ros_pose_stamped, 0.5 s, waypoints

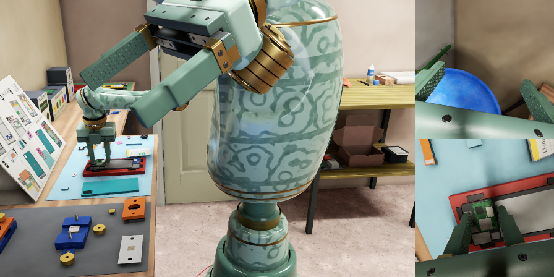R 499 -133 33, 2 -13 -99, -99 -16 0, 37. L 203 610 451, 70 52 -50, 61 -79 2, 110. Base. Camera 113 919 531, 4 -93 -37, -100 -4 1
right_pose: {position: {x: 0.4989, y: -0.1326, z: 0.0330}, orientation: {x: 0.760, y: -0.647, z: 0.051, w: 0.042}}
right_gripper: {position: 0.0373}
left_pose: {position: {x: 0.2031, y: 0.6098, z: 0.4511}, orientation: {x: -0.818, y: -0.283, z: -0.478, w: 0.151}}
left_gripper: {position: 0.1100}
base: {forward: 0.0000, left: 0.0000, turn_left: 0.000}

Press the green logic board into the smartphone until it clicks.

right_pose: {position: {x: 0.4990, y: -0.1348, z: 0.0380}, orientation: {x: 0.760, y: -0.646, z: 0.059, w: 0.049}}
right_gripper: {position: 0.0328}
left_pose: {position: {x: 0.2030, y: 0.6098, z: 0.4511}, orientation: {x: -0.817, y: -0.283, z: -0.478, w: 0.151}}
base: {forward: 0.0001, left: -0.0004, turn_left: 0.000}
